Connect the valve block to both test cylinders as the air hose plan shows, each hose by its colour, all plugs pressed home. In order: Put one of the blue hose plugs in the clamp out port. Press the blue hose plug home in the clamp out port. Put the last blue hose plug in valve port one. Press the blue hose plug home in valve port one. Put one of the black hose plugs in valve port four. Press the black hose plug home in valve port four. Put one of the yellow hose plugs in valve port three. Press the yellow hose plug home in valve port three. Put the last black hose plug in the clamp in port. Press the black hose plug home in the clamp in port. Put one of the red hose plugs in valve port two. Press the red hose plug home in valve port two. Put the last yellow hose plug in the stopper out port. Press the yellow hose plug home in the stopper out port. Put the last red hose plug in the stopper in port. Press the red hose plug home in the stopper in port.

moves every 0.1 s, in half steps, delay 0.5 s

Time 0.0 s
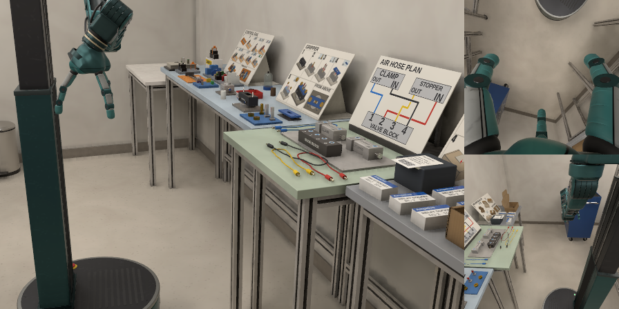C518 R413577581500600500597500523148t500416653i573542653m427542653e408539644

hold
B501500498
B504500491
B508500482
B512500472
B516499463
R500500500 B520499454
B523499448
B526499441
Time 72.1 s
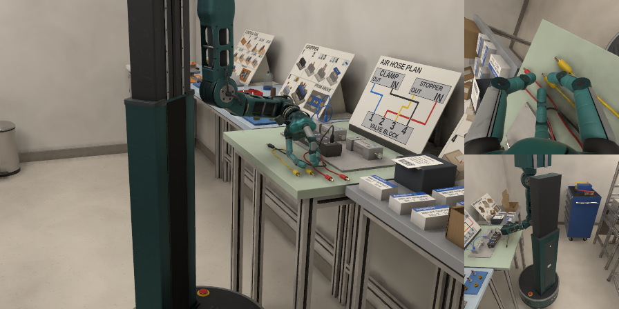C518 R560625616523570432478572566024t500480652i518510653m482510652e492575630

hold
Rt500505500i496497500m504498500
hold
Rt500505500i495497500m504498500
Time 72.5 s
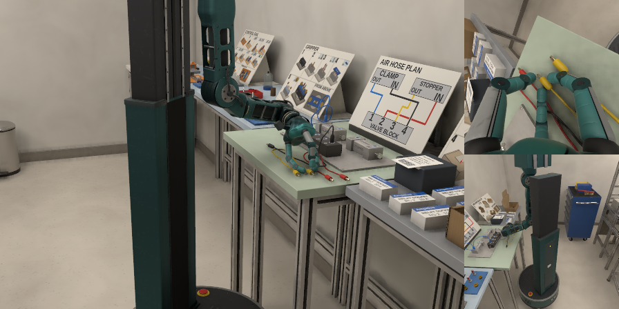C518 R560628616523570432478572566024t500480652i518510653m482510652e493575630

Rt500505500i495497500m504498500
Rt500505500i495497500m504498500
Rt500505500i495497500m504498500
Rt500505500i499500500m501500500
Rt500505500i500500499
Rt500505500
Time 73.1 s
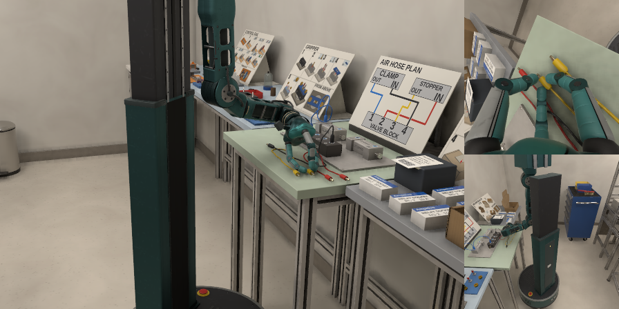C518 R560628616523570432478572566016t500485652i514508653m485509652e493575630

Rt500506496i488493494m512493494
Rt500516489i474485483m525486483
R500502500t500524480i464479468m536479469
Rt500525480i462478463m537479465
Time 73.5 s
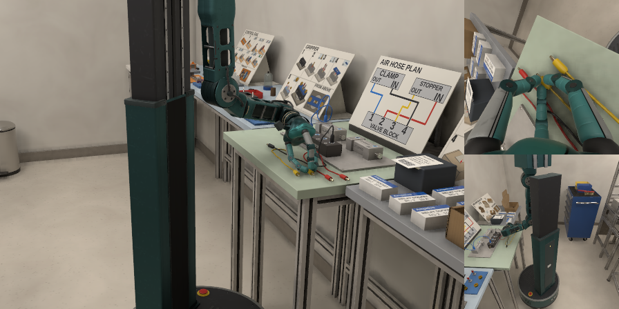C518 R560628616523570432478572566008t500490653i511506654m487507653e493575630

hold
Rt500518485
hold
hold
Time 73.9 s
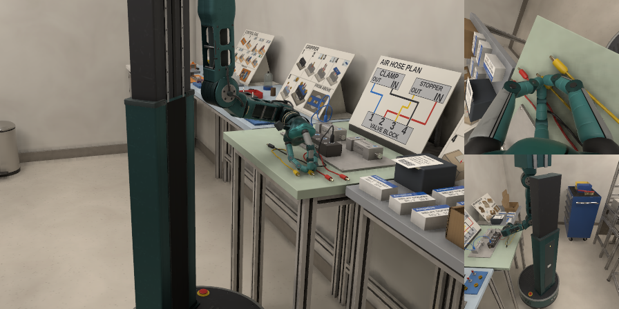C518 R560628616523570432478572566000t500498649i510505653m489506652e493575630

R500500500
hold
R500498500
hold
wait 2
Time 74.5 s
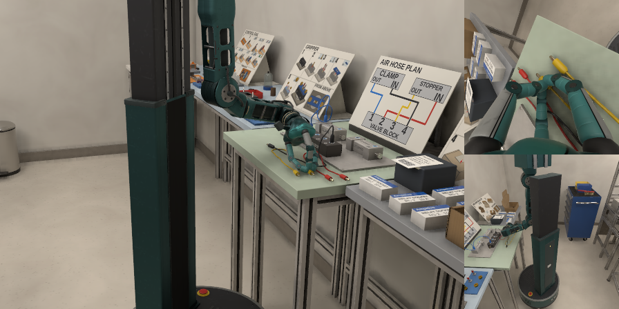C518 R560628616523570432478572566001t500503646i510506653m489506652e493575630

R500492500
R500484500
R500474500
R501464503
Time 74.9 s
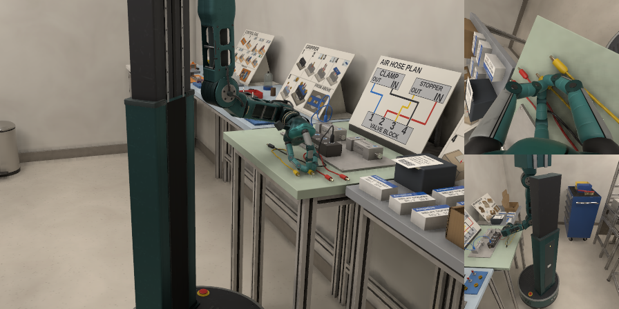C518 R560628616523570432478572566001t500503646i510506653m489506652e493575630

R502456515503494502500
R503452530511488505500
R506452548521476508500
R508452561528466512500
R512452568532462517500
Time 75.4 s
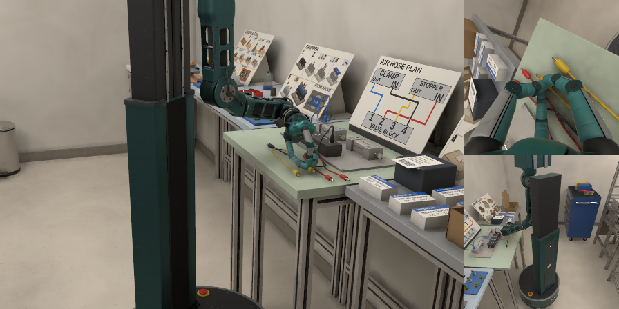C518 R559624616523570432478572566001t500503646i510506653m489506652e492575629

R516454570531462521500
R523456575534464525500
R528460578534466528500
R531466575535472531500
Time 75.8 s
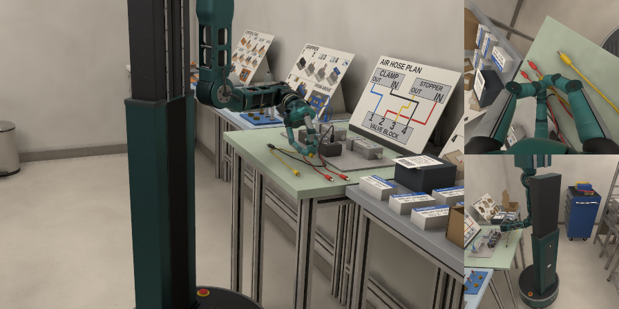C518 R560615622527576440469565569001t500503646i510506653m489506652e489575627

R534474572533476534500
R539482563534482537500
R542490558534486540500
R544498550534492540500
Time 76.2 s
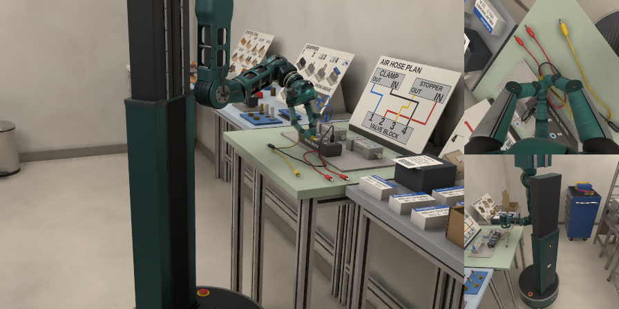C518 R563606638526591468442542570001t500503646i510506652m490506652e489575627

R544504543535496542500
R540514531535498542500
R534522521535502542500
R527532509533504541500
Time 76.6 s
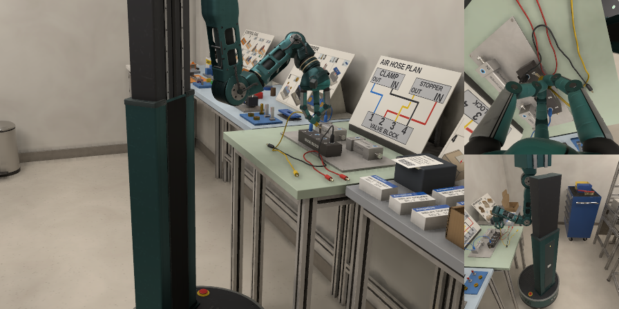C518 R571600656502600498423503564001t500503646i510506652m490506652e508573639

R521538501533506539500
R512538496530506532500
R506532494523504523500
R502524497514502516500
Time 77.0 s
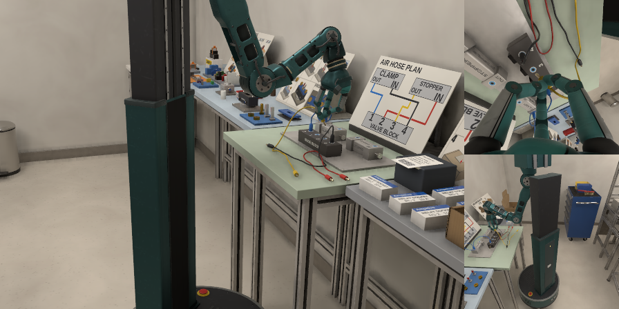C518 R579602665471593521426464557001t500503646i510506652m490506652e527567641

R501516498508502510500
hold
R500502500502500501500
hold
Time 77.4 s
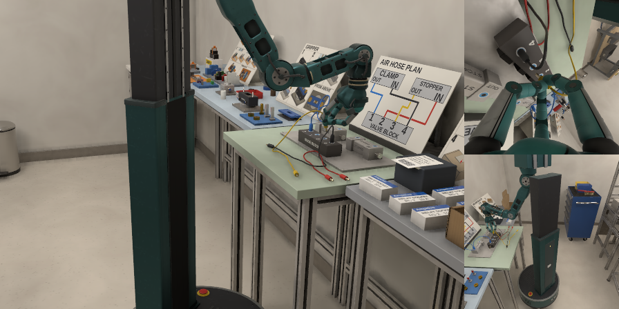C518 R582609666449575542442434548001t500503646i510506652m490506652e537563638

hold
R500500500491500495500
R499500502483500490500
R496500502478500489500
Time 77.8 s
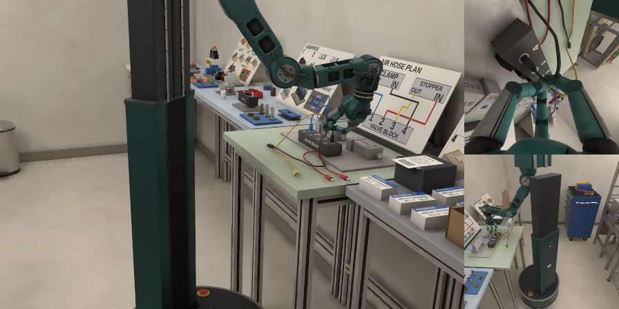C518 R582612665445569546447428545001t500503646i510506652m490506652e539561637

R496500502480500490500
R499502502
R500506500497500498500
R500510500
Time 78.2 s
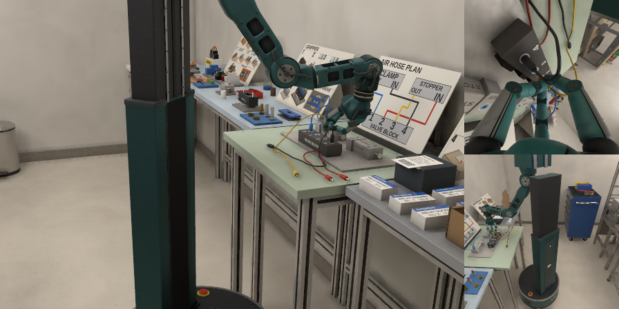C518 R582612665446571545446429546001t500503646i510506652m490506652e539562637

R500512500
R500510500
R500510500
hold
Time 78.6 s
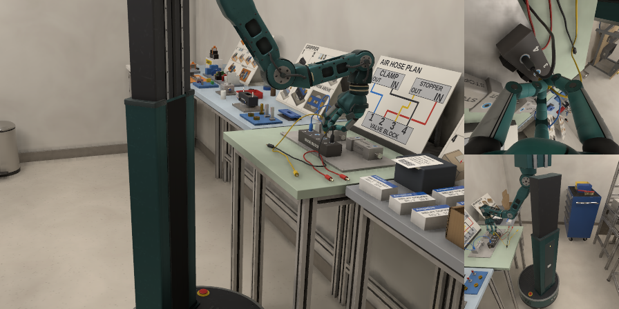C518 R582612666451579536441440554001t500503646i510506652m490506652e536563640

R501510498
hold
hold
R501504498
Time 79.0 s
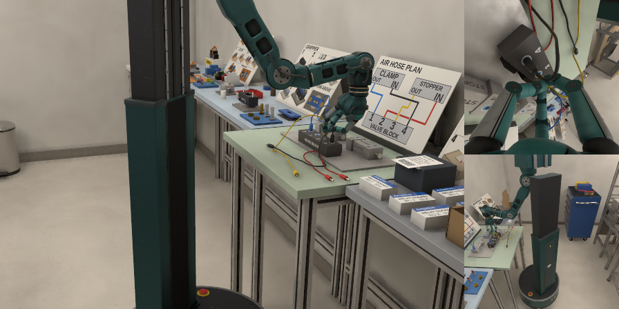C518 R582614666451579536441439554001t500503646i510506652m490506652e536563640

R501498498
R501498498504500505500
R499498497513500510500
R499498497516500512500
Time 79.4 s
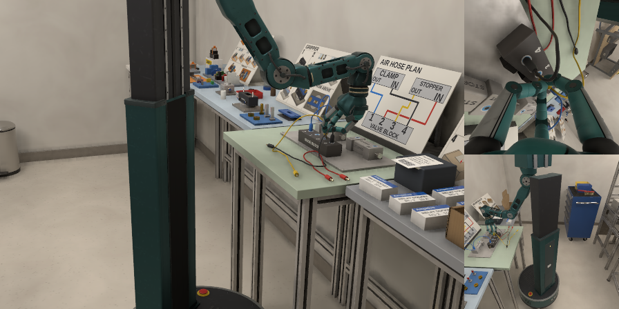C518 R582614666451579536441439554001t500503646i510506652m490506652e536563640

R501496498515500509500
R501500498510500506500
R501504498
R500508500
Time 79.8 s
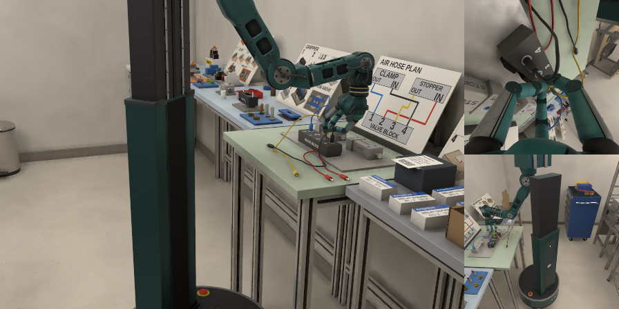C518 R582614666450578537442438553001t500503646i510506652m490506652e536563640

R499510502
R500510500
R500512500
hold
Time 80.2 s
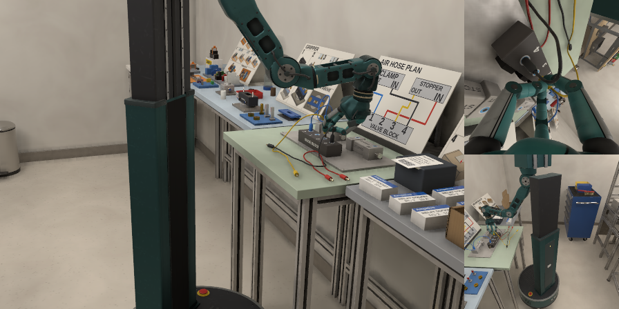C518 R582613665444570544447429546001t500503646i510506653m490506652e539561638

hold
hold
R500506500
R500500500
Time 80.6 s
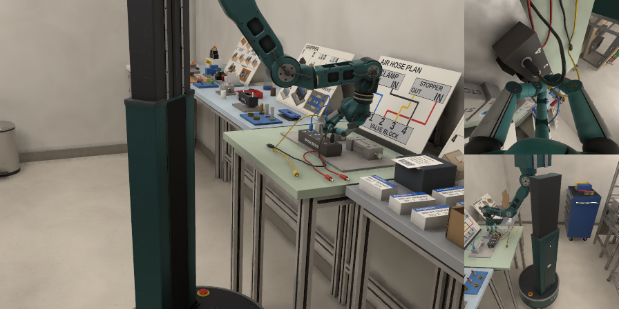C518 R582614665444570544447429546001t500503646i510506653m490506652e540561637

R500498500
R500498500499500502500
R500502500
R500506500
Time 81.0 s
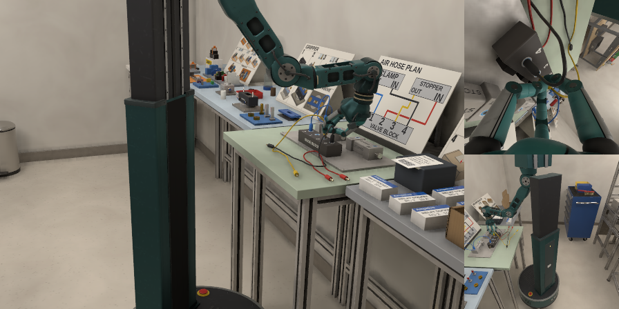C518 R582614665444570545447428546001t500503646i510506652m490506652e540561637

R500508500
R500510500
R500512500
hold
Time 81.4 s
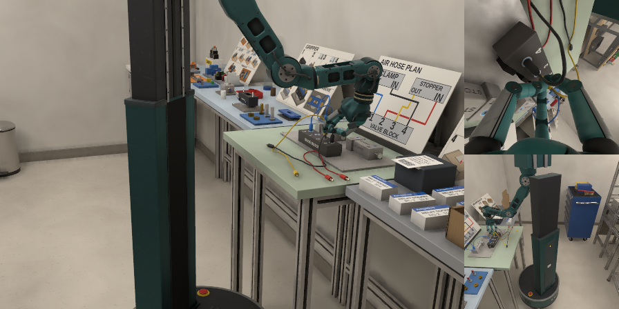C518 R582614665444570544448428546001t500503646i510506652m490506652e540561638

hold
hold
R498504499
R498500499
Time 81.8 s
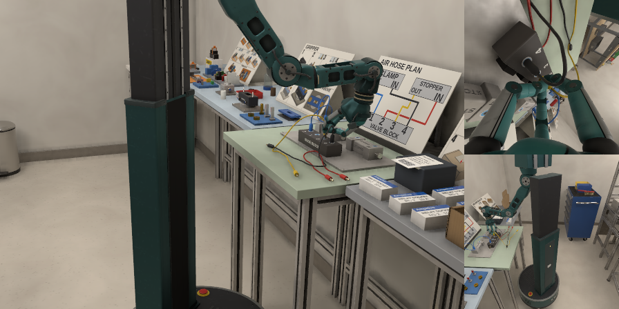C518 R582614665444570545448428546001t500503646i510506652m490506652e540560638

R498498499504500498500
R498498499508500495500
R498502499508500495500
R498506499
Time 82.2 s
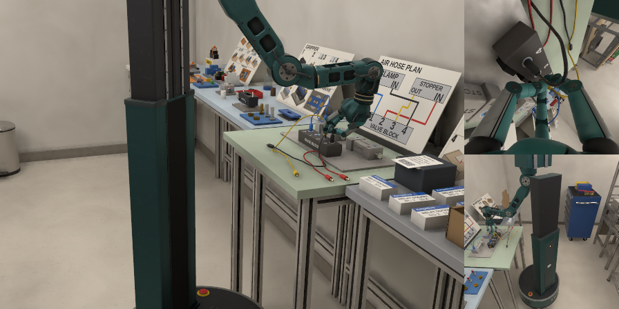C518 R582614666443569545448428546001t500503646i510506652m490506652e541560638

R500510500
R501512498
hold
hold
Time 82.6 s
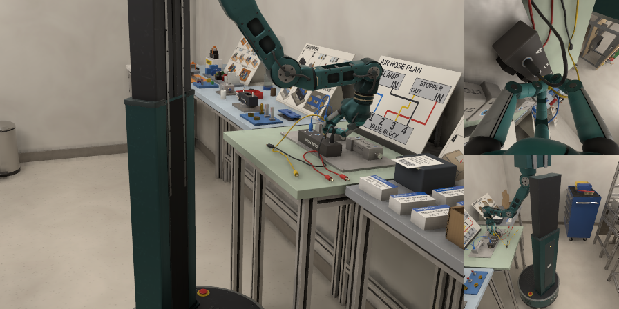C518 R582614666445569546447428544001t500503646i510506653m490506652e539562637

hold
R500502500
R500496500499500502500
R498494503501500505500
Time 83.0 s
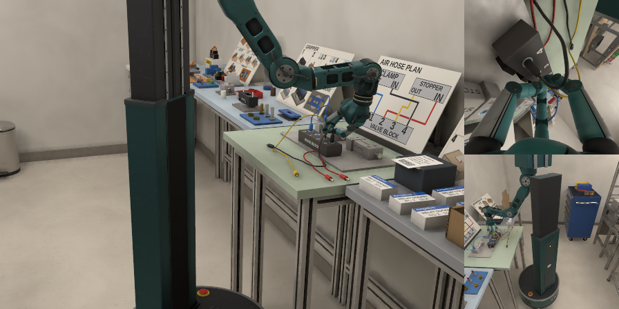C518 R582615665445569548446427542001t500503645i510506652m490506652e539562636

R497496505506500509500
R498502503
R499504502
R500506500
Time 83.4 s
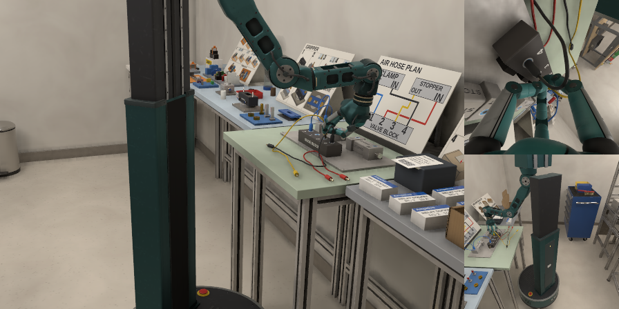C518 R582615665445569548446427543001t500503646i510506653m490506652e539562636

R500510500
R500510500
R500508500500500500500
hold
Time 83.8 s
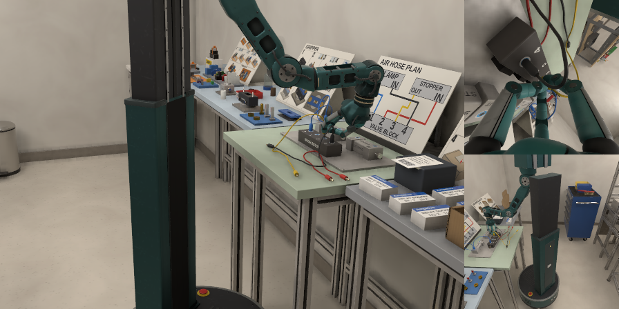C518 R581614666442565550449424541001t500503646i510506653m490506652e540561636

hold
R501504503488500488500
R499502502479500478500
R499500502475500471500
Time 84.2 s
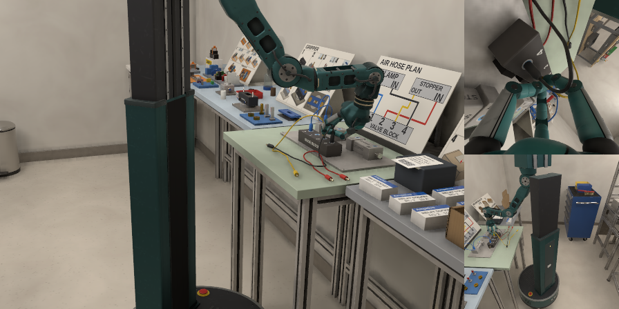C518 R581616666442565549449424540001t500503645i510506653m490506652e540561636

R499502502475500471500
R499504502480500476500
R500506500485500482500
R500508500492500490500
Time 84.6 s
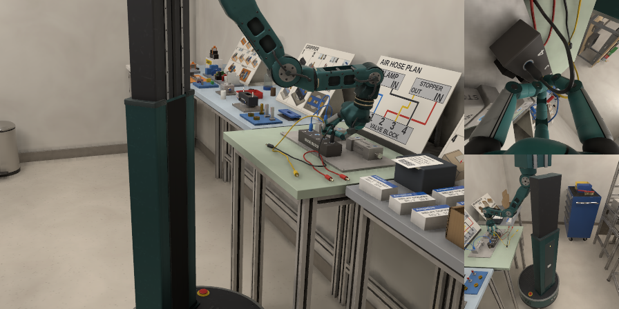C518 R581616666444567548447426542001t500503646i510506652m490506652e539561637

hold
hold
R502500501500500500500
hold
